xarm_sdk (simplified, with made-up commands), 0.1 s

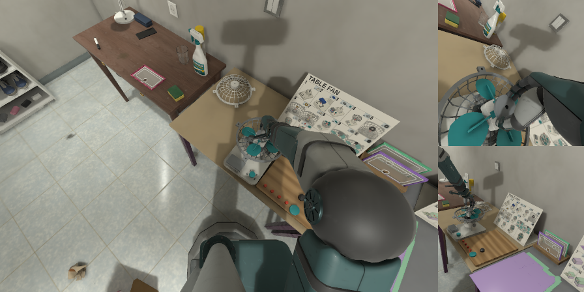R 133 613 202, 2 2 -100, 12 99 2, 48, tips 15 12 124, 21 74 126, 4 75 125. Base. Head 90 65. Camera -60 233 884, 0 42 -91, 100 0 0
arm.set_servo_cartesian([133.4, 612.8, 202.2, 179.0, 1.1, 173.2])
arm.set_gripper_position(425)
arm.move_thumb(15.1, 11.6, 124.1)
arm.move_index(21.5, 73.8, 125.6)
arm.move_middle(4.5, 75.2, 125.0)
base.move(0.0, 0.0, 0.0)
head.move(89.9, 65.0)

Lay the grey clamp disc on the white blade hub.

arm.set_servo_cartesian([134.3, 615.2, 191.7, 179.1, 1.1, 173.2])
arm.set_gripper_position(293)
arm.move_thumb(15.9, 21.8, 123.1)
arm.move_index(21.2, 66.9, 124.5)
arm.move_middle(4.6, 71.8, 124.3)
